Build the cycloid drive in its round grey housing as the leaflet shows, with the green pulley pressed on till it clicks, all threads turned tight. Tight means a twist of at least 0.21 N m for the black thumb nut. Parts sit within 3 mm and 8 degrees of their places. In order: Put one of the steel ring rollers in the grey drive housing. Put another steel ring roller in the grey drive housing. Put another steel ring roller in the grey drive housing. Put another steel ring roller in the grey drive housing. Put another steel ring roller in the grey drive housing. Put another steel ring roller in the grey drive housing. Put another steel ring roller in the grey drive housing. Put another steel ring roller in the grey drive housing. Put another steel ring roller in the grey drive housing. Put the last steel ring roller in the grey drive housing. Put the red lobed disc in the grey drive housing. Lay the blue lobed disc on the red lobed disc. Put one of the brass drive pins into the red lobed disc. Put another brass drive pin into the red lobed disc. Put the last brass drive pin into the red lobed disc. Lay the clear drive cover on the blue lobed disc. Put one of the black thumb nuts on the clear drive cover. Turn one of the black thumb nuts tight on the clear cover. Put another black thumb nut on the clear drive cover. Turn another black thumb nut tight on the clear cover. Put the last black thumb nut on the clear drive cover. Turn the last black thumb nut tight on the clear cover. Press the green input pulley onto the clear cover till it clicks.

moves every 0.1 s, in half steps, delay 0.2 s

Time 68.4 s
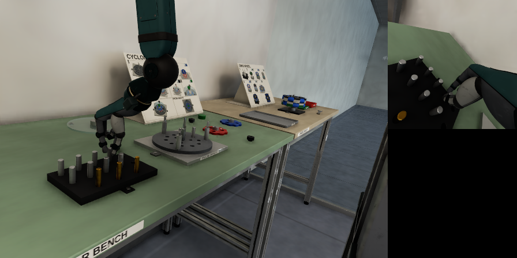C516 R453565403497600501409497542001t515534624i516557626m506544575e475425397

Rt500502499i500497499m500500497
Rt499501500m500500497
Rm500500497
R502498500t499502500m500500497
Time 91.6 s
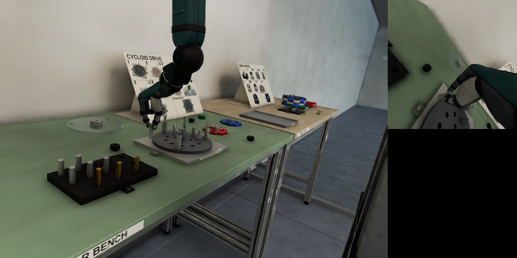C516 R474557442507599516418496556001t515534624i516556626m507545563e493417422

R541502568502518500500
R527514540502510500500
R512516516t502510497i501491497
R503508505t502507498i500494498
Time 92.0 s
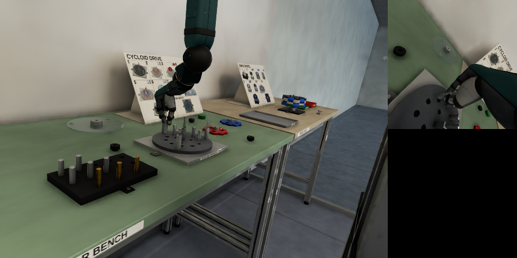C516 R482557457509599515426496567001t515534624i517556625m507545563e503417430

Rt502504499i500497499m500499501
Rm500499502
R502500500
Rm500500502
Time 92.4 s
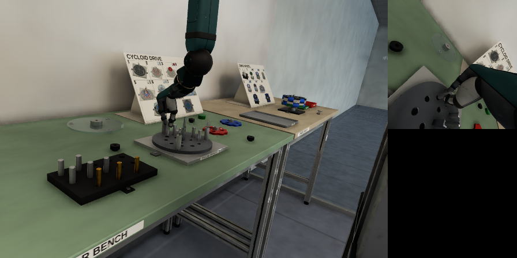C516 R483559459509598515427496568002t516534624i516557625m507545563e504419431

hold
hold
R500504502
R500508502
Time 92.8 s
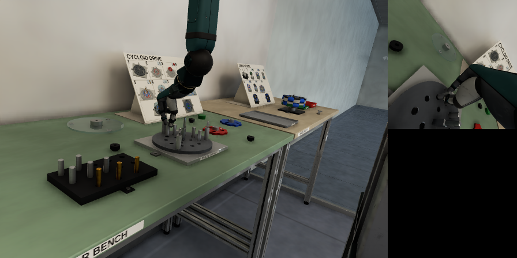C516 R484559459509598515427496568002t516534624i516557625m507544566e504419431

R500510502
R500512502
R500512500
R500512500
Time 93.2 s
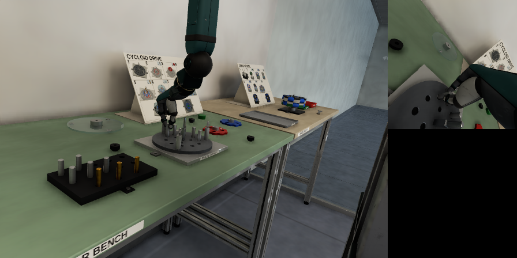C516 R483561460509598515427496568002t516534624i516557625m507544566e504421432

R500506500
Rt500505498i501495498
Rt499506498i501493498
Rt499507498m500500499
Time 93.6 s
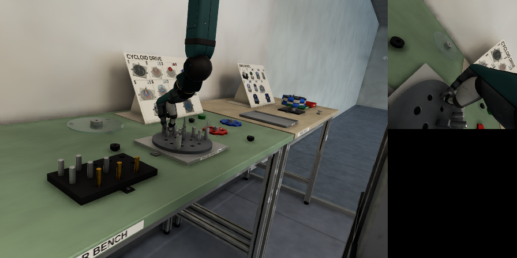C516 R483563460509598516427496568001t516534624i516557625m507544566e504423432

Rt500506498i501494498
Rt501502499i501498499
R500498500t501499500i500501500m500500501
Rt501497500i500504500
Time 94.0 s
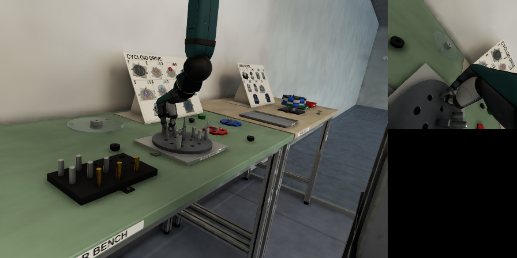C516 R483563460509598516427496568001t515534624i516557625m507544565e504423432

R500494500t500499500i499501500
R500482500t500497500i499502500
R497472494i499505500m500499503
R487476464498496502500t499497500m499499505
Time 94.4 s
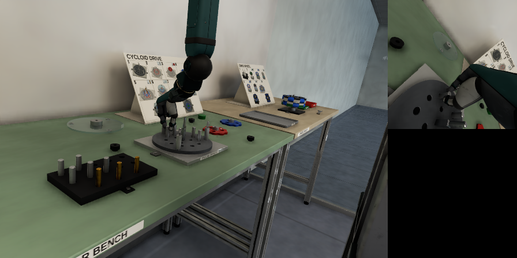C516 R483561460509598515427496568005t516532624i516559625m507544566e504422432

R475484434495492503500m499500505
R466494412495488503500i500502500m499500505
R463502404495486505500m500500502
R461506402495486505500m500500502
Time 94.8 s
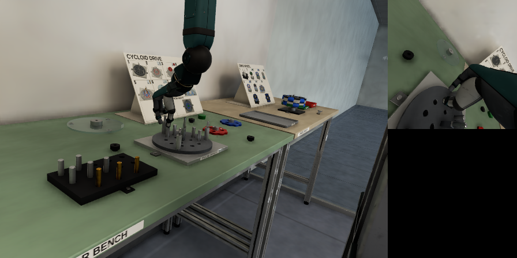C516 R480557450507599514424496565010t515529624i515564625m506544571e501417429

R461506402493484505500
R461504402494482503500
R461504402494482503500
R459506399493482505500
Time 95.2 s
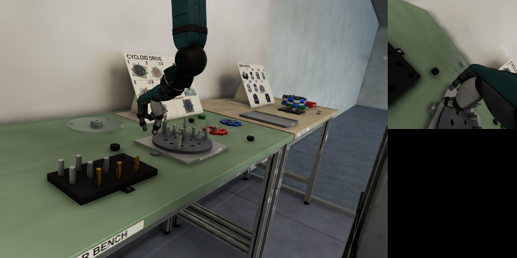C516 R473558432503599511418496557010t515529624i515565625m506543573e490419419

R459506399493480505500
R459504399494480503500
R461506402494480503500
R462510408494482503500
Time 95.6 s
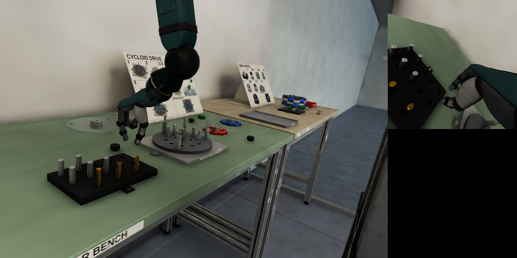C516 R464559408498600506410496544010t515529624i515565625m506543574e480420405

R467516419494484501500
R481522449496490499500
R493526479
R499518494
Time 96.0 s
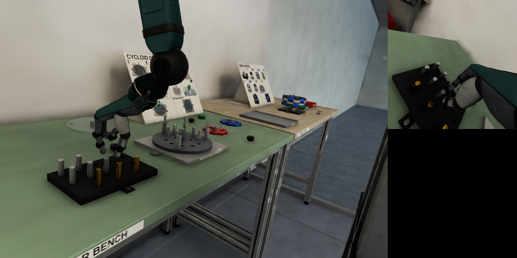C516 R457562390497600502405497532010t515529624i515565625m506543574e472423390

hold
R498500500
R500500500500500500500
hold
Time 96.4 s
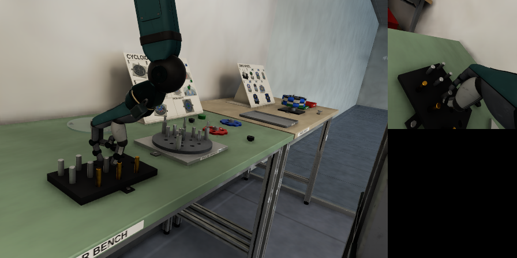C516 R457565389497600501405497531010t515529624i515565625m506543574e472426388

hold
R500500500
hold
Rt500504500i500496500
hold
Ri500495500
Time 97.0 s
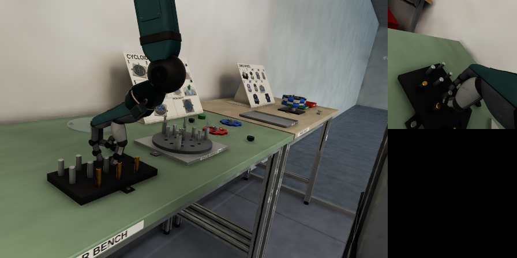C516 R456565389497600501405497531010t515529624i515565625m506543574e472426388

Rt500503500i501495500
Rt500503500i501495500
Rt500503500i501495500
Rt499500500i500498499
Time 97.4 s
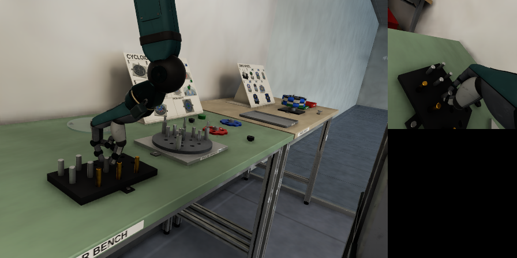C516 R456565389497600501405497531004t515533624i516560626m506544574e472426388

Rt500504499i500495498m500500499
Rt501508497i501492496m500500497
Rt501510497i501491497
Rt501510497m500500497
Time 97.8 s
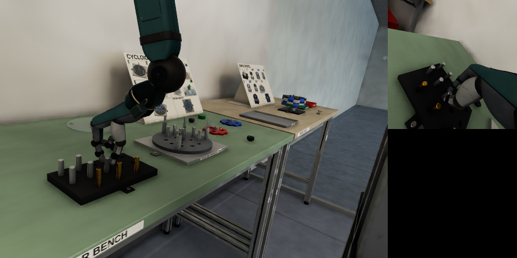C516 R457565389497600501405497531002t515533624i516557625m506544574e472426388

Rm500500497
Rm500500497
Rm500500497
hold
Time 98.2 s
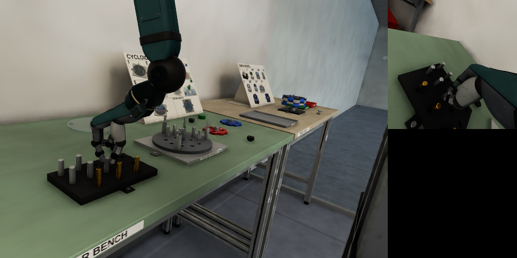C516 R456565389497600501405497531001t515534624i516557625m506544570e472426388

R500498500m500500497
R500484500
R503470505500502500500m500500497
R514466532500510500500
R528470562500518500500
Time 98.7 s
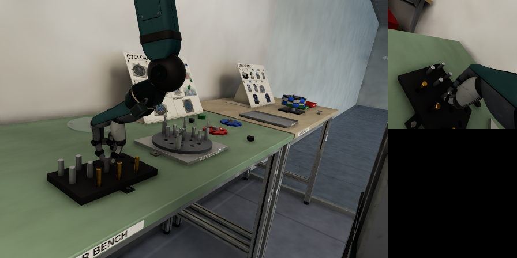C516 R457564389497600501405497531001t515534624i516557625m506544566e472425388

R537482584500526500500m500501498
R541492595500530500500
R545496599500530500500
R545498599502530500500
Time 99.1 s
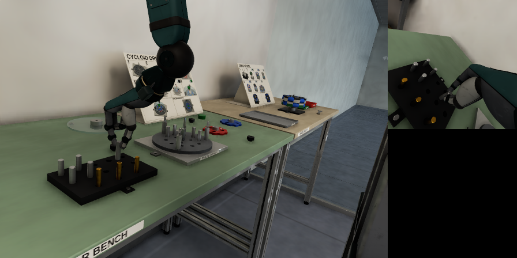C516 R461558400497600501410497543001t515534624i516557625m506544564e476419398

R547498599502530500500
R547498601500528500500
R547496601500528498500
R547496601500526498500
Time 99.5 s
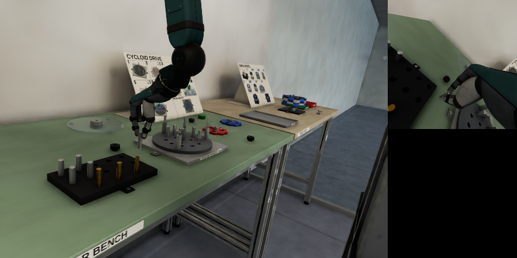C516 R470557421497600502422496562001t515535624i516557625m506545563e486418414

R547496597502526500500
R542498591502522500500
R530508563500514500500
R518516533500508500500
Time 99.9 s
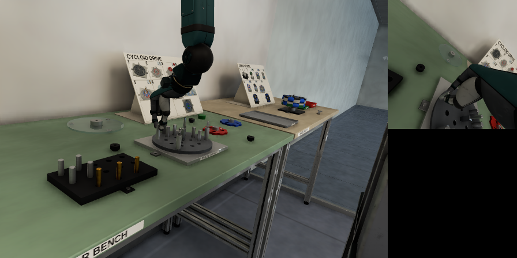C516 R478557439498600502434497575001t515535624i516557625m506545563e498417426

R508512513
hold
hold
R502500500
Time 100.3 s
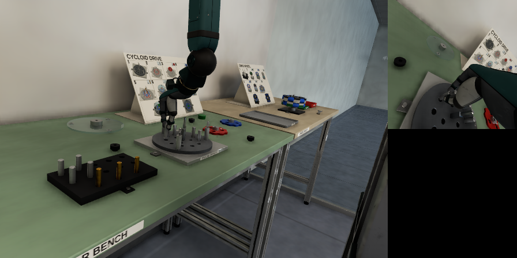C516 R483559451498600503442497581001t515535624i516557625m506545563e503419430

hold
hold
R502506500500500500500
R502510502
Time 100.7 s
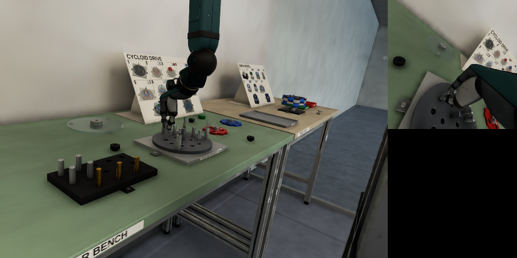C516 R483559451498600503442496581001t515535624i516557625m506545563e503419430

R502512502
R500512500
R500512500
R500510500
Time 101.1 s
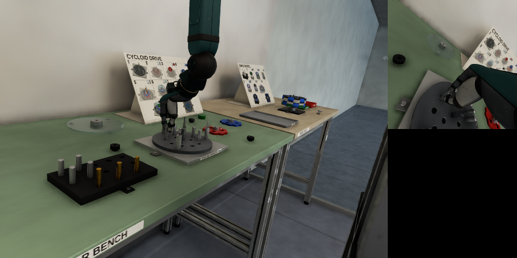C516 R484561451498600503442496581001t515535624i516557625m506545563e503421431

hold
hold
hold
Rt501505499i501496499
R500498500t501500500i500499500
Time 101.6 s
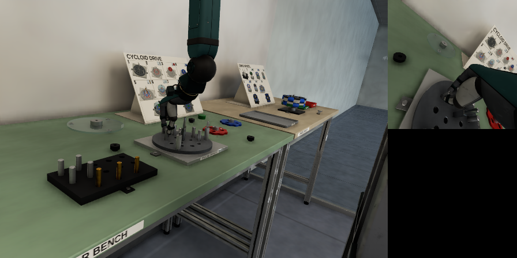C516 R484563451498600503442496581001t515535624i516557625m506545563e503423431

Rt500498500i500502500
R500494500t500499500i500500499
R500482500t500498500i500502500
R495472493500498500500t500496500i499504500
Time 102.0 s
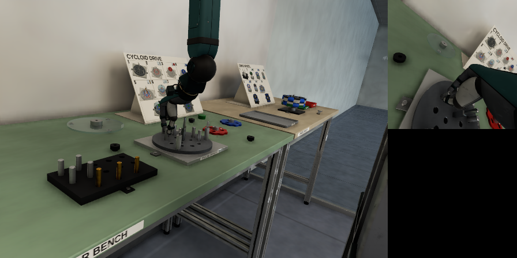C516 R484562451498600503442496581004t515533624i516558625m506545563e503423431

R478474469500490500500t500497500i499505500m500500501
R460484440500482500500i499504500m500500502
R446496420500476500500i500503500m500499507
R439502413500474500500m500499504
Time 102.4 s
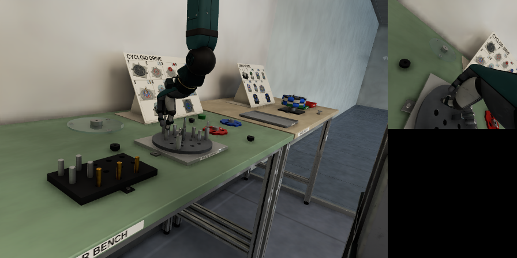C516 R482558449498600503439496579008t515530624i515561625m506545563e501418429

R440504411498474500500t500499500i500501500m500499507
R440504411500472500500
R440506411500472502500m500500505
R438506409500472502500
